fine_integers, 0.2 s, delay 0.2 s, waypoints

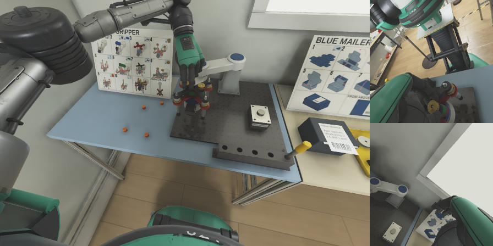R 477 -212 498, 0 -1 -100, 100 0 0, 96, tips 15 -12 123, 21 106 124, 4 106 125, -13 107 122, -28 104 102. L 525 97 190, 0 -1 -100, 89 47 0, 17, tips 16 -31 124, 25 -62 125, 6 -63 125, -10 -43 56, -22 -42 51. Base. Head 11 45. Camera 139 17 480, 59 14 -80, 19 -98 -3
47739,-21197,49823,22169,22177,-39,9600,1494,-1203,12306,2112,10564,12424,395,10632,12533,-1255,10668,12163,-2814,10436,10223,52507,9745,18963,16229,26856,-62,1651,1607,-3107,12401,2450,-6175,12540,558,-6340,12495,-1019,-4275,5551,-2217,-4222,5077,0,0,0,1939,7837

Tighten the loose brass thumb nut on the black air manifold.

47770,-21298,49811,22219,22215,-2,9600,1492,-1200,12307,2113,10562,12425,393,10631,12533,-1256,10666,12164,-2815,10434,10224,52711,9731,19346,10374,29656,-69,2048,1605,-2905,12401,2476,-6444,12477,562,-6552,12429,-958,-4146,5646,-2177,-4222,5063,36,-34,5,1938,7835
